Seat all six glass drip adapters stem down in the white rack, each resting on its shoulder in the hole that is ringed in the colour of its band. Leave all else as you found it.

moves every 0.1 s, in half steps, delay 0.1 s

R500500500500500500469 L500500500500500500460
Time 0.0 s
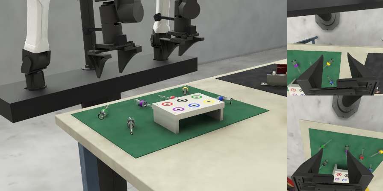C517 R471563506499600501575500566075 L523563561499600499575501566075

R500498500499498499500 L497502491499500499460
R500496500494494494500 L493508479496500499461
R500494500489490489500 L485514456492498497500
R500492500483484486500 L477518430486496494500
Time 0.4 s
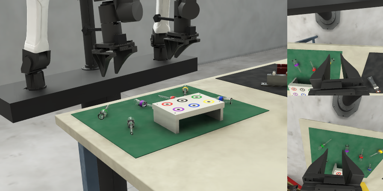C517 R471563505501600499574500567044 L522564559500600498575501566031

R500490500480480483500 L470522412482494493500
R500490500478480480500 L466524405479494493500
R500490500476478478500 L463524402478494491500
R500490500476478478500 L461524399478494491500
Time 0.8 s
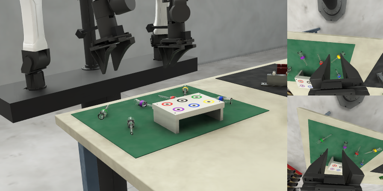C517 R471562505516598486565500576044 L517568541506599485573506568031

R500490500478478480500 L462524398477494494500
R499490501478478480500 L463524399477494494500
R499490501478476480500 L463524402479494493500
R500488500476476478500 L463526402479494493500
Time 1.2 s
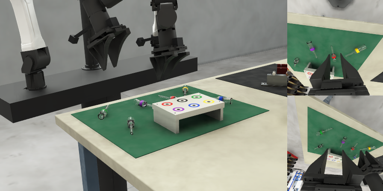C517 R472560505533591476552504585044 L510573521512595470570513570031

R500488500476478478500 L463526402479494493500
R500490500479480481500 L466526410479494493500
R499492501483484486500 L471522427483494494500
R499494501487488490500 L478516449490496496500
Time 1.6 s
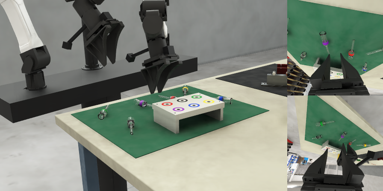C517 R472558505550581469540510591044 L503577503518588457568520570031

R500498503493492493500 L488510470494498497500
R499500501
L497506497
hold
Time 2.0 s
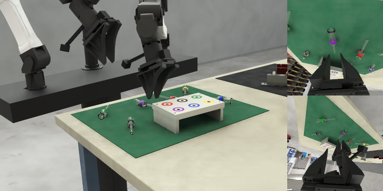C517 R472557505555577468537512592044 L502579498520587454568522570031

L499504499
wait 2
L497508500500500500500
L496512499
L494522500500500500500
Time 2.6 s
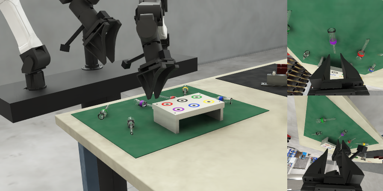C517 R472557505555577468537512592044 L501579497520586454568522570031

L494528500499500501500
L497532500
L500528497
L500518494
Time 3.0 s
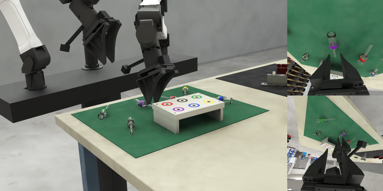C517 R472557505555577468537512592044 L501582497519586453568523570031

L499514496
L499512499
hold
hold
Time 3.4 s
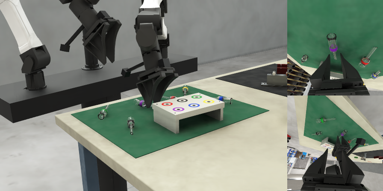C517 R472557505555577468537512592044 L501585496519586453568523570031

L500510500503500500474
hold
hold
hold
hold
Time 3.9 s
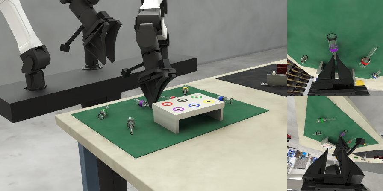C517 R472557505555577468537512592044 L501585496520586453568523570006

L501508501500500500497
L501508501500500500504
L500510503
hold
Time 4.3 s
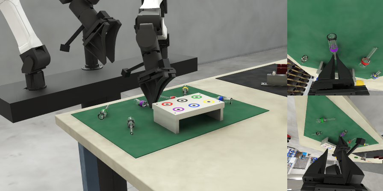C517 R472557505555577468537512592044 L501585496520586453568523570005

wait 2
R507504504497498500500 L499498504501500501500
R515506507494494497500 L499484504
R531510512490490493500 L507470510501498507500
R542514515486486491500 L515454513500496514500
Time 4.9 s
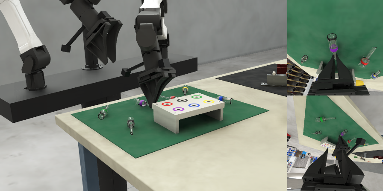C517 R474557506556576468535513593044 L501585497519586453568523570005

R551514518483484488500 L525452517501496524500
R552512519480484486500 L535460519504494530500
R551510523480482483500 L541472525507494535500
R549508525482482484500 L541480530508494537500
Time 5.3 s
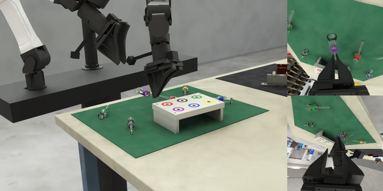C517 R483559509566567466527520594044 L505578500508589456562531572005

R549506525480482486500 L539484535509494538500
R549506525479482484500 L538482533509494538500
R549508525479482484500 L539482532509494538500
R552508525482482484500 L541482530509494538500
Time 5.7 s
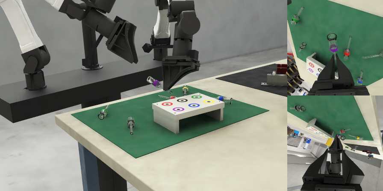C517 R492560514576556467519528594044 L513576505489591460551540576005

R558510525482482484500 L541484530509494538500
R562510524482482484500 L541486530509494538500
R569512522482482484500 L541488530512494538500
R575512520482482484500 L541488530512494538500
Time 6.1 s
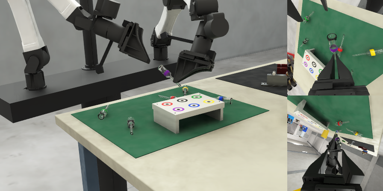C517 R505561520587541472511539591044 L522572512464586465535547581005

R580512517483484486500 L539486529511494537500
R579508515485486487500 L535486527508494534500
R561504511489488489500 L525488520505496526500
R540504506492492491500 L515490513504496518500
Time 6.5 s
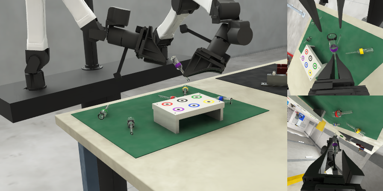C517 R520564523593530478505548587044 L529570518445577468519548585005

R521502505 L511494506
hold
hold
hold
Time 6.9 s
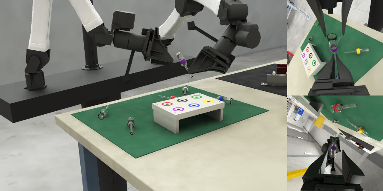C517 R525565524594526480505551586044 L532568520440574469514548586005

R510496499
R518496496
R527496493 L500500500500500503500
R530500488
R530502488 L499502499
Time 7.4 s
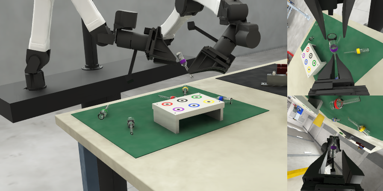C517 R527564523595525480504551586044 L532568520440574469514548586005

R527504491
R521504493
R516502496
hold
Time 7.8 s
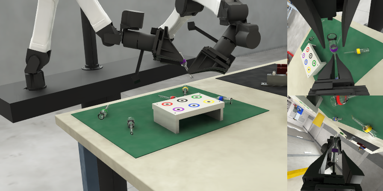C517 R533564521595525480505551586044 L532568520440573469514548586005

hold
hold
R501502499500500500471
hold
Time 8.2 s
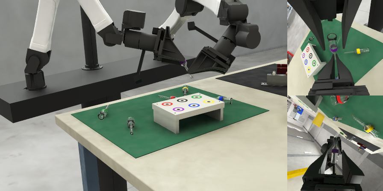C517 R533564521595525480505551586043 L532568520440573469514548586005

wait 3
R501504499501500501494
hold
hold
L500500500499500501526
hold
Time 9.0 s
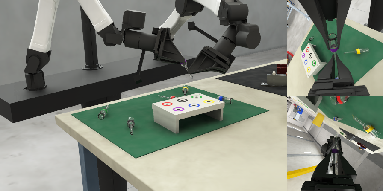C517 R534564521595525480505551586019 L532568520440573469514549586005

hold
hold
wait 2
L506492503
R501502496 L511486506500502500500
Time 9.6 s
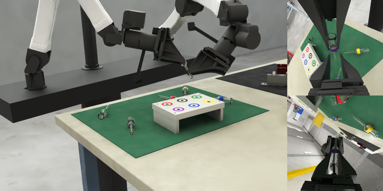C517 R534564521595525480505551586019 L532569520440573469514549586031

R499500484504502501500 L518480507497506497500
R498494469508506503500 L520480509496510493500
R491488442515512507500 L514492509495516489500
R487478418522516509500 L504506507493522484500
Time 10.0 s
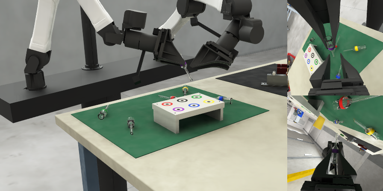C517 R533565517593529478506548588019 L535565522440575470520550584031

R483474399527518510500 L501516507490526479500
R480476394528520512500 L494518506489530477500
R479484392528520512500 L493520504489532477500
R478488394530520513500 L494516503489532477500
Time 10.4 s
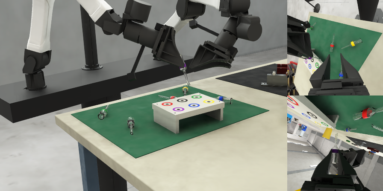C517 R529562497587542473514532594019 L534567523446581475542551575031

R478490391529520516500 L496514504488530479500
R478492391529520516500 L496512504488530479500
R478494391529520516500 L496512504488530476500
R478492396528520515500 L494508503486530477500
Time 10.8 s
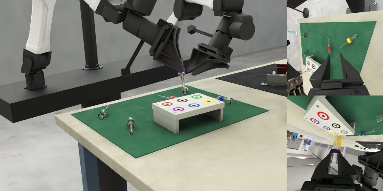C517 R525560476577557471524516596019 L534570523454586479564549559031

R479494412525518512500 L494506503486530477500
R481498429520514509500 L496508501486530477500
R488508453511508506500 L496510501485530476500
R495512474506504503500 L496510501485530476500
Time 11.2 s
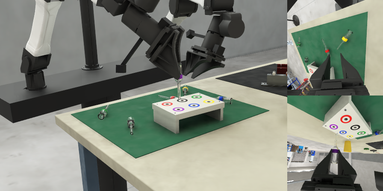C517 R522560460569567473534504594019 L533573524464591480581541541031

R499514490 L496510501486530477500
R503508497501500499500 L496510501486530477500
R501504496 L494510503486530477500
L494508503486530477500
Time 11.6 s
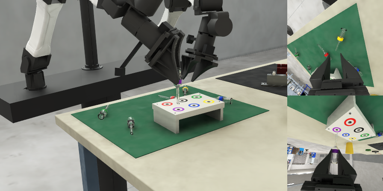C517 R521562458568568473535503594019 L532575525474594478593530519031

L496508501486530477500
L496508501486530477500
L496508501485528479500
L496508501486526480500
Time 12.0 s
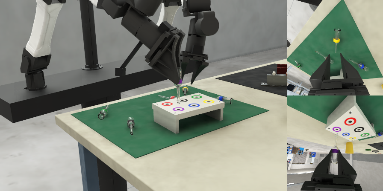C517 R521561458568568473535503594019 L530578525484595475599516498031

L497504500490520484500
L497502500493512490500
L499498499496506496500
hold
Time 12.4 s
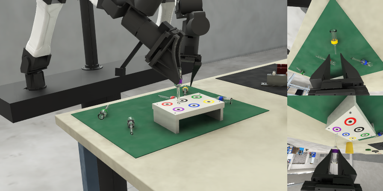C517 R521561458568568473535503594019 L530579525489595471599507486031

L499496499499502499500
hold
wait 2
R500508500
R499510499
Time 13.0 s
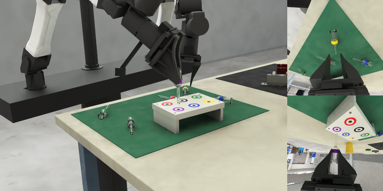C517 R521561458568568473535503594019 L530579525489595471599506485031

R500514500500500500500
R500516500
R497518497500502500500
R497520497
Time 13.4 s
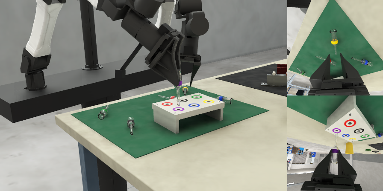C517 R521563458568568473535503594019 L530579525489595471599506485031

R496522496500502500500
R500522500499502499500
R500520500
R496520496
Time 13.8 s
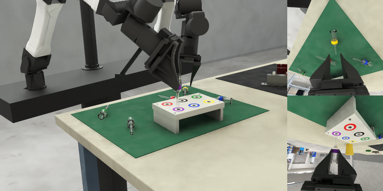C517 R521566458568567472535503594019 L530579525489595471599506485031

R499516496501502499500
R500514500
hold
hold
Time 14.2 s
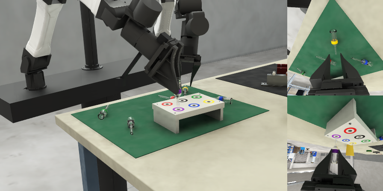C517 R521568458569567471536503593019 L530579525489595471599506485031

hold
R501510499 L500504500
R501516499 L499514499500500500500
R497524497 L496524499
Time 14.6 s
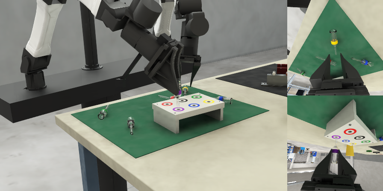C517 R521569458569567472536503593019 L530580525489595471599506485031

R497532497 L497530497
R499536499501500501500 L499534499503500500500
R500536500 L499534501
R499530499 L499528501
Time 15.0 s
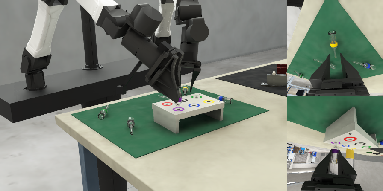C517 R521575458568567472536503593019 L529585525489595471599506485031

R499524499 L499518501
hold
hold
R496512501501500501515 L499506501500500500474
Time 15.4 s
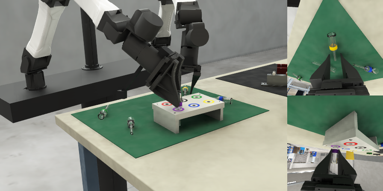C517 R521577458569567472536503593019 L529587525489595471599507485031

hold
hold
hold
hold
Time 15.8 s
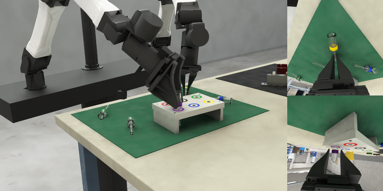C517 R521577458569567472536503593034 L530587524490595471599506485006

L497506503501500501497
hold
L494504503503500500504
hold
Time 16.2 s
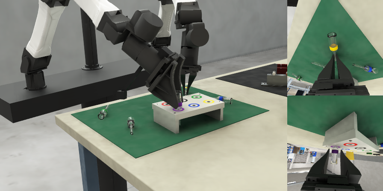C517 R521577458569567472536503593034 L530588524490595471599506485006

hold
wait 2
R491502503 L500492500500500500500
R486490508500498503500 L503480500499498501500
R479472518 L503466500500494506500
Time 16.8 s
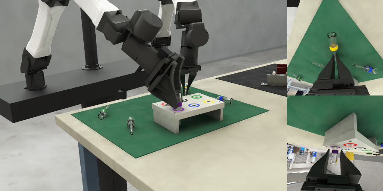C517 R521577458569567472536503593034 L530587525490595471599506485006

R474454525496496499500 L506456500501490510500
R478448541487492496500 L510458496503482517500
R488456559480488494500 L511470495505476523500
R499470574476484493500 L511482495508474526500
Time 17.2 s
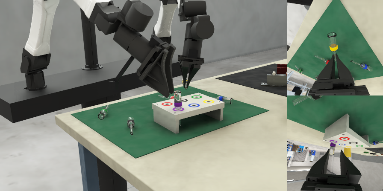C517 R516570465570565471532507594034 L531580525484595472599515494006

R504480579472482491500 L509492497511474526500
R507486579470480490500 L507494499512472527500
R510488577469480488500 L507490499512470527500
R513490571468482487500 L509488497511470528500
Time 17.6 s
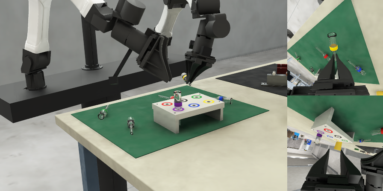C517 R517566480578554470521523595034 L533578524472592474594532514006

R515494570468482487500 L509486494509472527500
R519498568468480490500 L509486494509472527500
R520502567468480490500 L507486496511472528500
R523504567468482490500 L509486497511470528500
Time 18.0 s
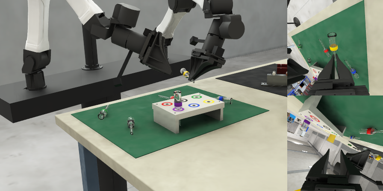C517 R521565494587541471511542590034 L535575523461588473582547533006

R524508568469482491500 L509486494511470528500
R527510568469480491500 L509486494511472528500
R527508565469480488500 L509486494508472528500
R529506567469480488500 L507486496509470527500
